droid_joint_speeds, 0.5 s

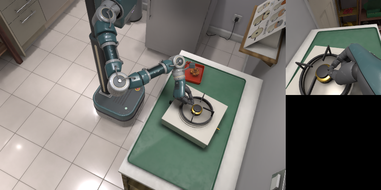R joints 62 50 -76 109 17 -101 165, 610 -269 154, 75 -1 -66, -8 -99 -7, 0, tips 14 40 124, 17 51 125, 7 45 63, -10 43 56, -22 42 51. Torso joints 720. Base. Camera 610 -937 1216, -20 48 -85, 90 43 3

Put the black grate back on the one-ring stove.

[-0.02, -0.08, 0.02, -0.12, 0.07, -0.08, 0.01, 1.00, 0.000, 0.000, 0.000, 0.000, 0.000, 0.000, 0.000, 0.000, 0.000, 0.000, 0.000, 0.000, 0.000, 0.000, 0.000, 0.000, 0.000, 0.000, 0.000]
